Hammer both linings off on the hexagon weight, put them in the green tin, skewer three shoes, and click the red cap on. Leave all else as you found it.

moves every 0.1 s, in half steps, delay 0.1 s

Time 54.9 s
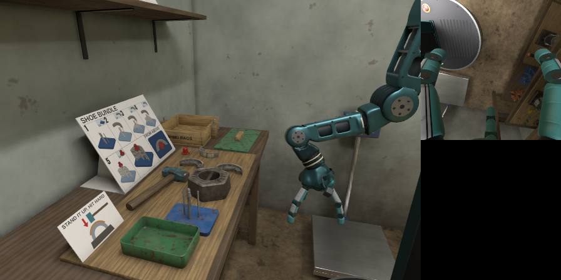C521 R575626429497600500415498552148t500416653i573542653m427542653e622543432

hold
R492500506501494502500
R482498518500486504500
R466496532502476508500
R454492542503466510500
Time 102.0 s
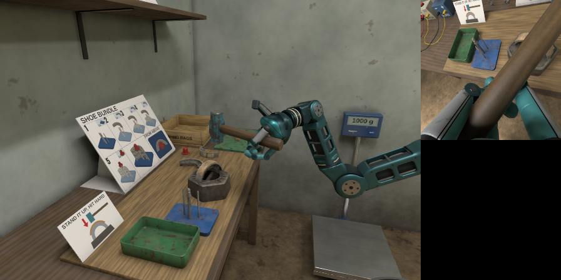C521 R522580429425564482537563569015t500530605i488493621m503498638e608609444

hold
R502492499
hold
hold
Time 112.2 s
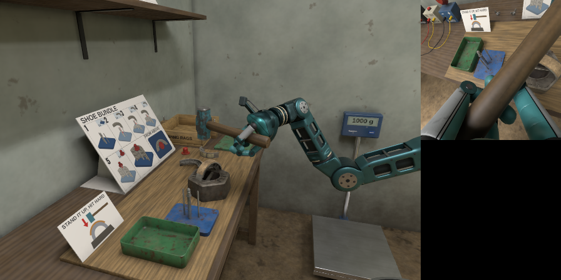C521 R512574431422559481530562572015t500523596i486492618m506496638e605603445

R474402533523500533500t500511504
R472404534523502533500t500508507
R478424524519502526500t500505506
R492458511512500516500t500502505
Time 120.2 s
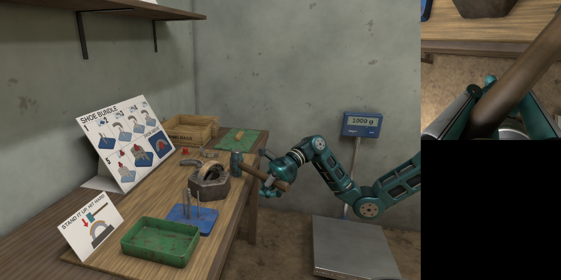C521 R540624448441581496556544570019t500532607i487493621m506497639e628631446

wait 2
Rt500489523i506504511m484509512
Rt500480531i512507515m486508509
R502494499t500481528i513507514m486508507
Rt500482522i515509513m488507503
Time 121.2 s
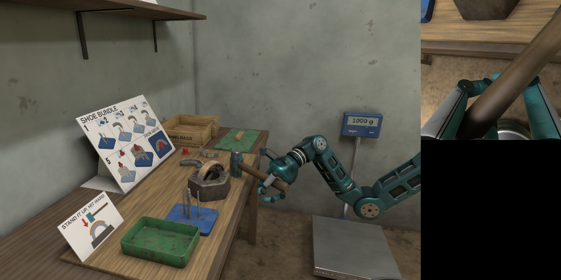C521 R540623448439580498555544571015t500511637i512507648m481511651e628631446

Rt500481508i513508502m492505501
Rt500481507i512507499
R500500500t500484504i507504499
Rt500490502i503502500
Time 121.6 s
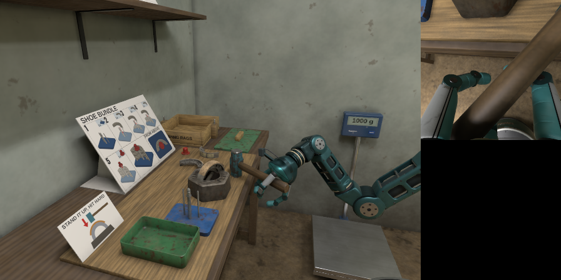C521 R540624448441581495556545570038t500488648i530517652m469518653e628631447

Rt500492502
Rt500493503i499499500
Rt500495503
R500502500
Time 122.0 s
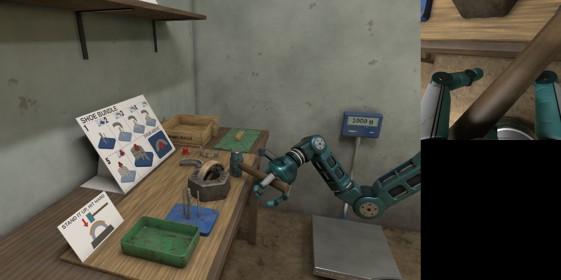C521 R540624448441581495556544570049t500476651i533519652m468518653e628631447

hold
hold
hold
Rt500479500i517510500m483510500
Rt500477501
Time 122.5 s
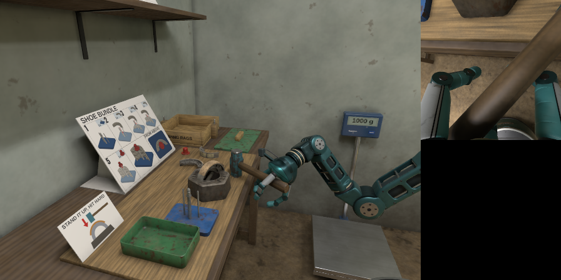C521 R540624448441581495556544570051t500473653i532519652m468518653e628631447

Rt500477500i515508500m485509500
Rt500486499
hold
hold
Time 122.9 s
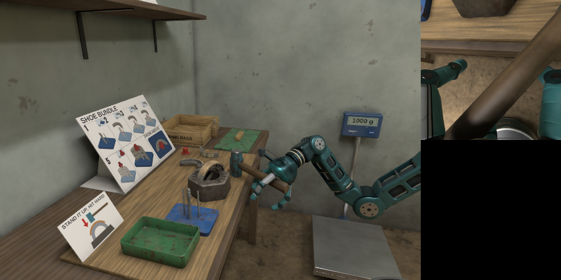C521 R540624448441581495556544570095t500446653i549528652m451528653e628631447

hold
hold
hold
R512482503
R525462506
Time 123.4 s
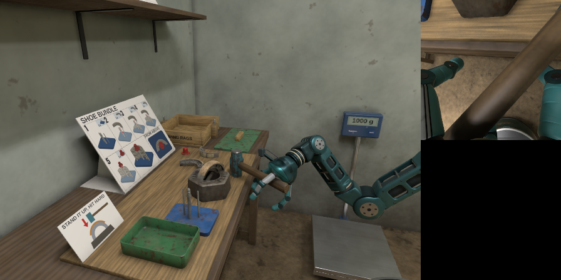C521 R540624448441581495556544570098t500443653i550529652m450529653e628631447

R537444509
R546436509
R550430507
R549430505
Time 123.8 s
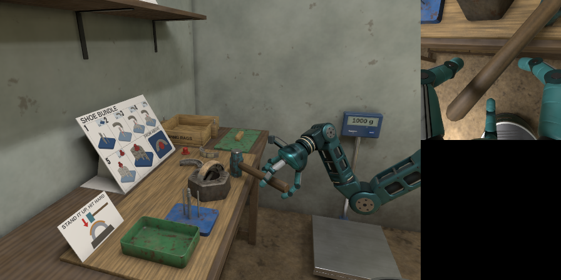C521 R549612449441581496556545570098t500443653i550529652m450529653e627629450

R544436503
R539446503
R523468502
hold
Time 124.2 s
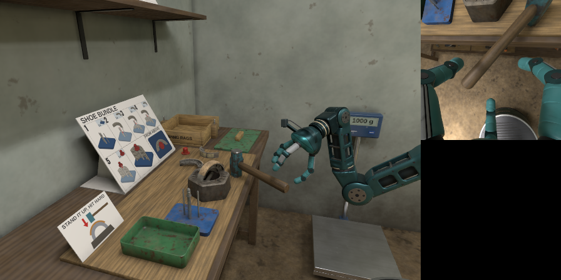C521 R558599450441581496556545570098t500443653i550529652m450529653e622623455

hold
hold
hold
R500496500
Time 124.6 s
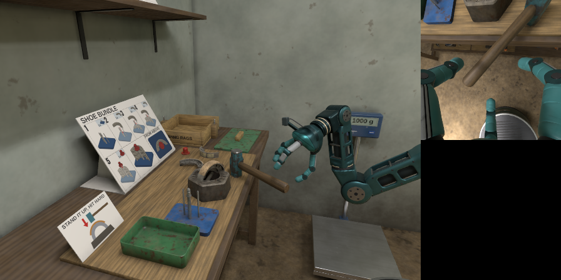C521 R558599450441581496556544570098t500443653i550529652m450529653e622622455

R500488500e500490500
R500480500e502480499
R500474500e504474498
R500468500e502468499
